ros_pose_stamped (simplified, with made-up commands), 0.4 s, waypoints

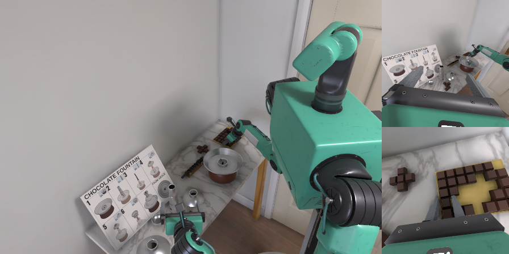R 205 -733 27, 42 -37 -83, -67 -74 -1, 31. L 482 24 389, 10 -95 -29, -99 -7 -11, 110. Base. Camera 434 638 1163, -1 -81 -59, -100 5 -5
right_pose: {position: {x: 0.2048, y: -0.7328, z: 0.0274}, orientation: {x: 0.893, y: -0.344, z: 0.272, w: 0.102}}
right_gripper: {position: 0.0311}
left_pose: {position: {x: 0.4819, y: 0.0237, z: 0.3889}, orientation: {x: 0.564, y: -0.573, z: 0.464, w: 0.371}}
left_gripper: {position: 0.1100}
base: {forward: 0.0000, left: 0.0000, turn_left: 0.000}

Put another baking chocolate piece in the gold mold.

right_pose: {position: {x: 0.2097, y: -0.7226, z: 0.0834}, orientation: {x: 0.902, y: -0.314, z: 0.279, w: 0.094}}
right_gripper: {position: 0.0671}
left_pose: {position: {x: 0.4819, y: 0.0236, z: 0.3890}, orientation: {x: 0.564, y: -0.573, z: 0.465, w: 0.371}}
base: {forward: -0.0001, left: 0.0000, turn_left: 0.000}
